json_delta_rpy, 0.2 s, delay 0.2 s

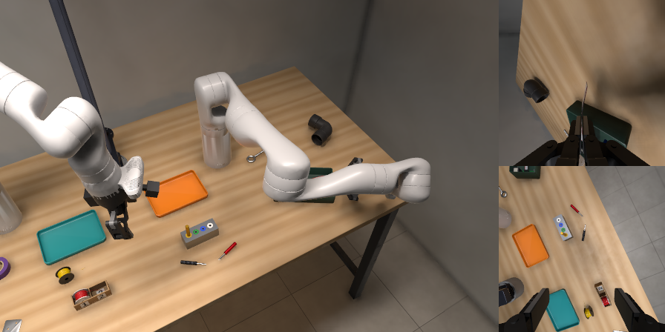R 384 18 266, -7 14 -99, 94 -32 -11, 85. L 342 635 68, -69 -5 -72, 67 -42 -61, 1. Camera 1001 47 1067, -61 26 -75, 38 92 0

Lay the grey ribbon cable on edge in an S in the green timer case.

{"left": {"position": {"x": -5.0, "y": -4.7, "z": 13.5}, "rotation": {"roll": 2.5, "pitch": -7.5, "yaw": -1.8}, "grip": 0.00}}
